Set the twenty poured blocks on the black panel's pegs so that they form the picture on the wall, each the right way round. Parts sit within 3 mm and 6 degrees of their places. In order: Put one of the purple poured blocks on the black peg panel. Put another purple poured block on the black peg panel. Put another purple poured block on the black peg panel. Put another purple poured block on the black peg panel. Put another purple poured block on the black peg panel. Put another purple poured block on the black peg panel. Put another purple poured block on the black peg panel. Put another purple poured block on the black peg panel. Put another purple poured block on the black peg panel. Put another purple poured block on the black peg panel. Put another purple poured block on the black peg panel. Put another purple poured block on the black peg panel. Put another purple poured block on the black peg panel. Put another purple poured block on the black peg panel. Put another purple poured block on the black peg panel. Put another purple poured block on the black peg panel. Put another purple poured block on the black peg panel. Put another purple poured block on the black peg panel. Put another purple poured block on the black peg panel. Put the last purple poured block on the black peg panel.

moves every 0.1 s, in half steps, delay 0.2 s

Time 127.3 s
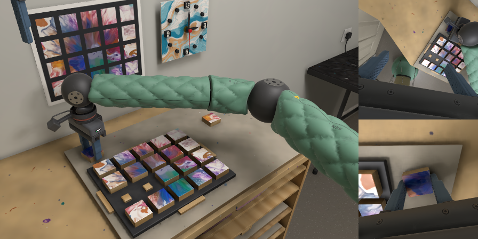C535 R436647419500600500424500565047e563598416 L421548371500600500558500581110e435530249

R503452495500504500500
R513438486500516500500
R529442475500532500500
R551460459500556500500e531490510
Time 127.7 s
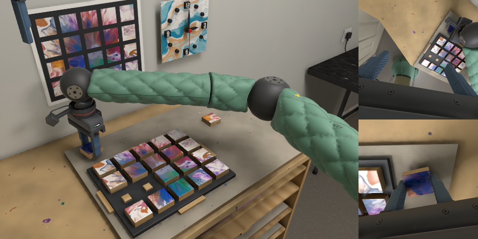C535 R436641418500600500427500568047e563596416 L421548371500600500558500581110e435530249

R568480446500576500500e546498515
R578492438500588500500e550510516
R580496436498590500500e550514514
R580500436498590498500e551512512
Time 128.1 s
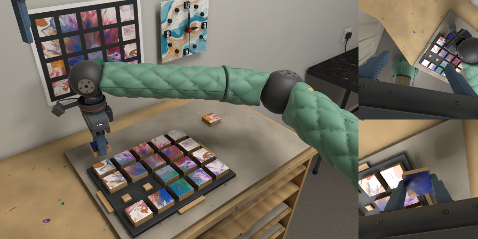C535 R447635410499600501460499592047e571593419 L421548371500600500558500581110e435530249

R578498436498592498500e549510512
R578498434498592500500e549510510
R578498434498590500500e547508507
R576502438500586500500e545508507
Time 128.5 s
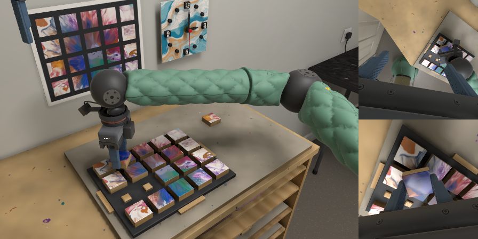C535 R462636398500600501523500597047e584594422 L421548371500600500558500581110e435530249

R566506446500576498500
R551512459498558498500
R530514473498536500500
R515510485500520500500
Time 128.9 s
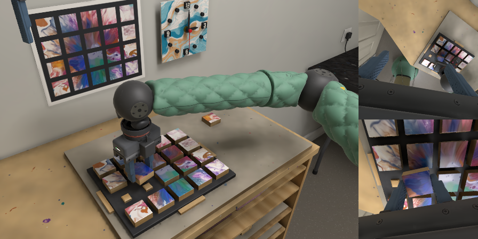C535 R478637385500600500575500567047e597595424 L421548371500600500558500581110e435530250

hold
hold
hold
R500506498
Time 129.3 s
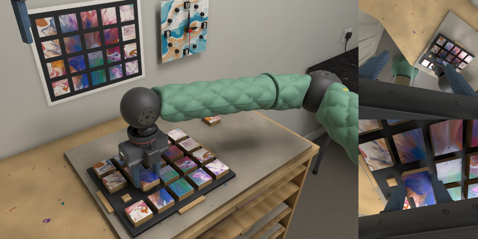C535 R480639384500600500580500560047e598596424 L421548371500600500558500581110e435530250

R502516498498498500500
R502522498
R500518498
R499514496
R501510496502500502510
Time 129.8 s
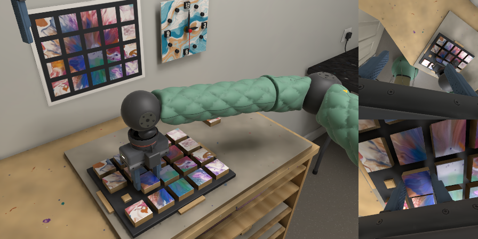C535 R480643384501600499580500560047e599598424 L421548371500600500558500581110e435530250

R501504496502500502505
R500500498500500500500
R500498498
hold
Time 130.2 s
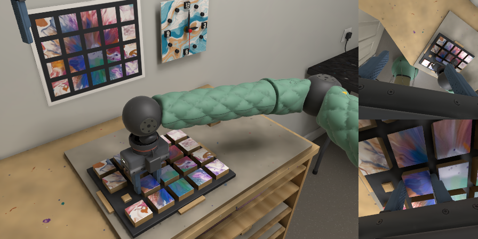C535 R480645384499600500580500560053e599599424 L421548371500600500558500581110e435530250

hold
hold
R501476496
R502456500502498500512e494480501
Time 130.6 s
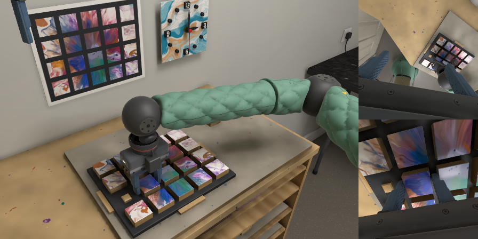C535 R480645384500600499580500560052e599599424 L421548371500600500558500581110e435530250

R511446516502490500500e506480499
R525454540502478500500e526486503
R547472573500460500500
R564488600500444500500
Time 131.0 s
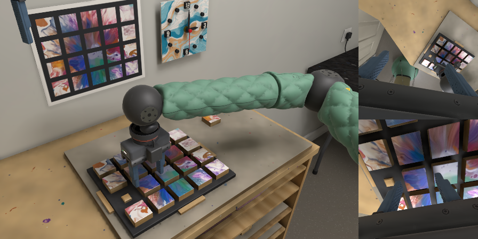C535 R481637387500600500577500564064e600595424 L421548371500600500558500581110e435530250

R574498619500434500500
R574498617500434500500e582502498
R574496619500432500500
R572494618502432500500
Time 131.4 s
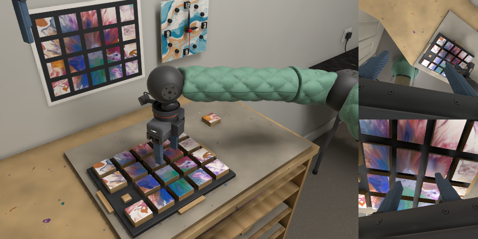C535 R496636410500600500541501591064e621595424 L421548371500600500558500581110e435530250

R574498619502432500500
R573498617502434498500e555502493
R574498619502434498500e547498491
R574496619502432500500
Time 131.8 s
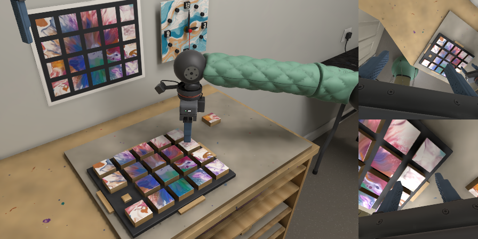C535 R511636435499600500495500600064e636595422 L421548371500600500558500581110e435530249

R570502610500436500500
R562508600502444500500
R545514572502458500500
R528516544502472500500
